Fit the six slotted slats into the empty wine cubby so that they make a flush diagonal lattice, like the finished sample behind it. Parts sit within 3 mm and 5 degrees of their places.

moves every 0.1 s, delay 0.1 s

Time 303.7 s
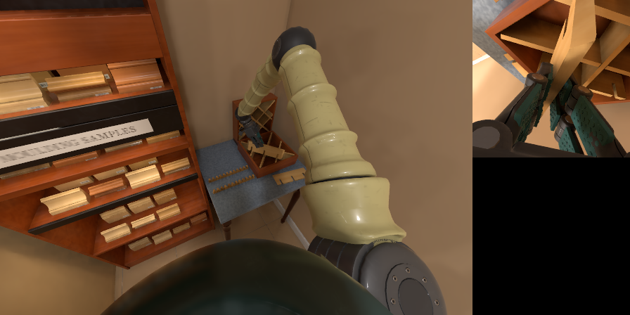C547 R536673439551584480536500593010e537532377 E475546

R500506504500499498500
R500502501
hold
hold
hold
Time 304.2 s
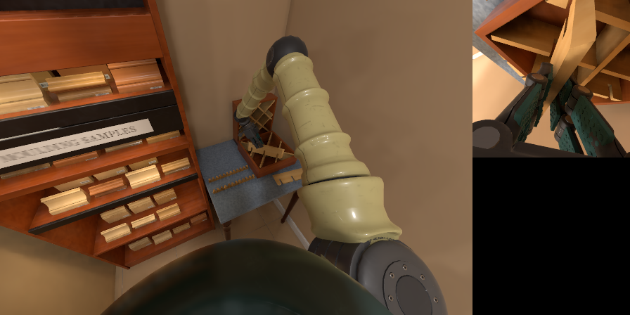C547 R536676441553582480535500594010e533537378 E475546

R499502499500500499500e502503501
R500504498e501505502
R500506498501501499500
R500507498
R499508498
R499508499
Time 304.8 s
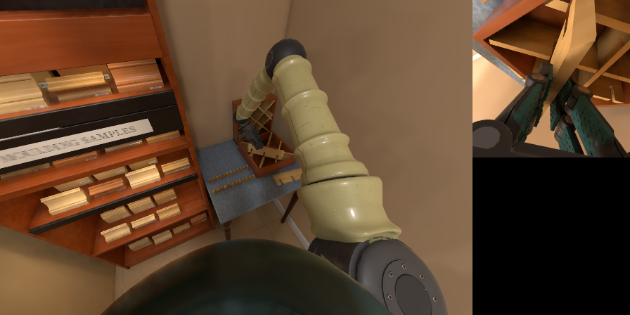C547 R536679440554582480536499593010e533540379 E475546

R500507500
R500505500
R499503499
hold
hold
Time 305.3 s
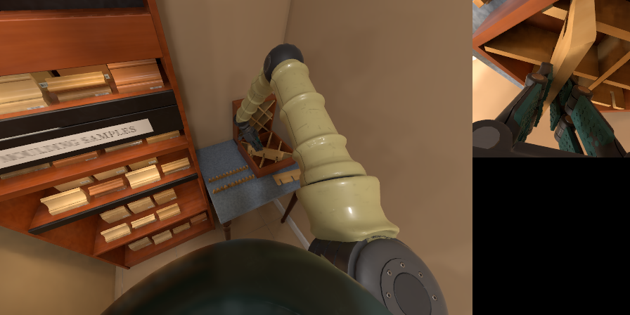C547 R536683440554582481536498593010e532542380 E475546

hold
hold
R500501500500501500500
R500504500
R500509499
R500514499
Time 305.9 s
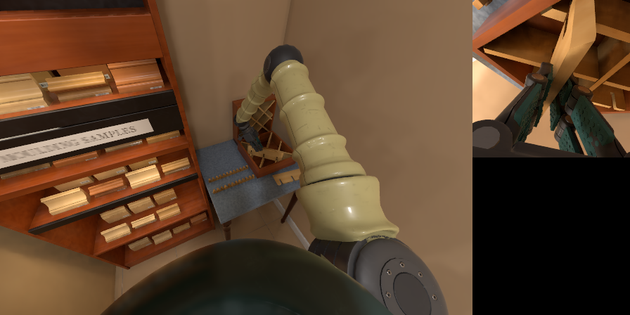C547 R536684441554582481536498593010e532544380 E475546

R500517499
R500518499
R500518500
R500518499
R499516499
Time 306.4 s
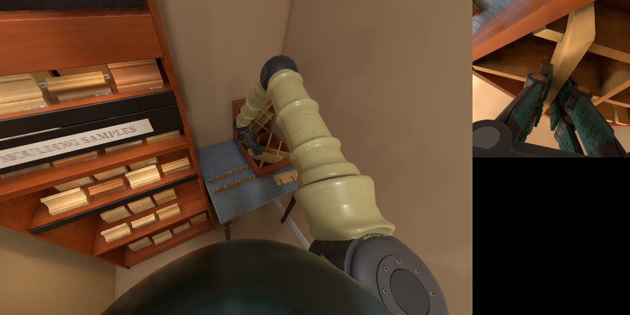C547 R536693440554582480536499593010e531550382 E475546

R499514499
R500510499
R500507499e504506501
R500504499e504504501
R500502499
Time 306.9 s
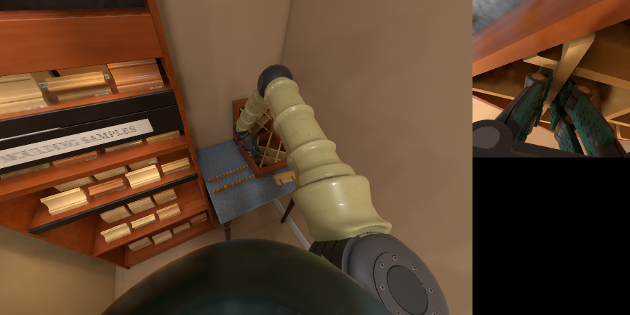C547 R536700440554582481536498593010e530557383 E475546

hold
hold
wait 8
R500499499500500500514
R500499499500500500512
hold
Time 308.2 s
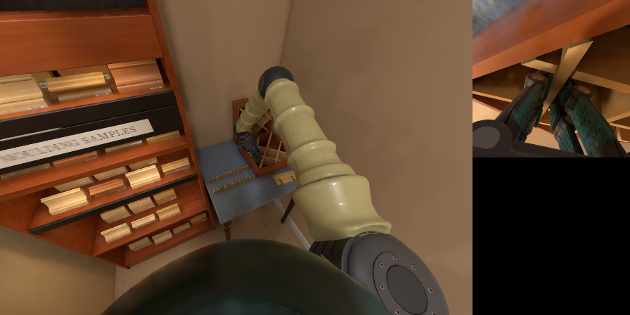C547 R536701440554582481536499593010e530557383 E475546

hold
hold
R499497500
R499492500
R500481499
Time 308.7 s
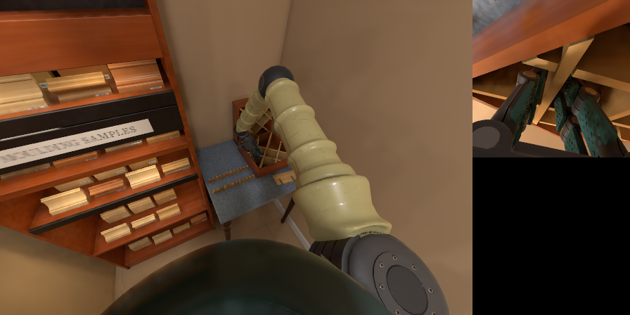C547 R536699440554582481536498593022e530556383 E475546

R503470496500499499517
R513463488499495495500
R524465477497489491526
R535476469497482489500e490464488
R542488465497478488515e484471488
